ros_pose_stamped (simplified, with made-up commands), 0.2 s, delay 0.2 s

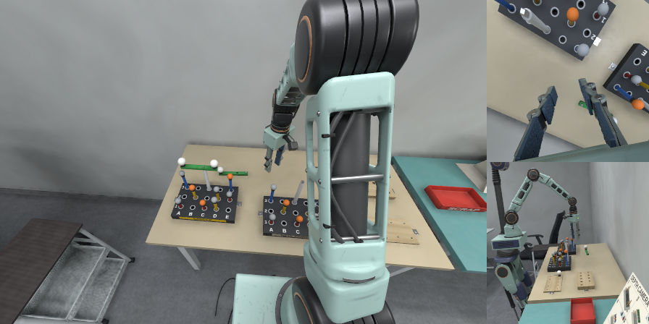R 507 54 196, 0 0 -100, -70 72 0, 45. Base. Camera -1 140 757, 67 5 -74, 7 -100 0
pose: {position: {x: 0.5075, y: 0.0539, z: 0.1961}, orientation: {x: -0.377, y: 0.926, z: 0.001, w: 0.003}}
gripper: {position: 0.0450}
base: {forward: 0.0000, left: 0.0000, turn_left: 0.000}

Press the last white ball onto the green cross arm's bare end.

pose: {position: {x: 0.4748, y: -0.0385, z: 0.2282}, orientation: {x: -0.377, y: 0.926, z: 0.000, w: -0.001}}
base: {forward: 0.0000, left: -0.0001, turn_left: 0.000}
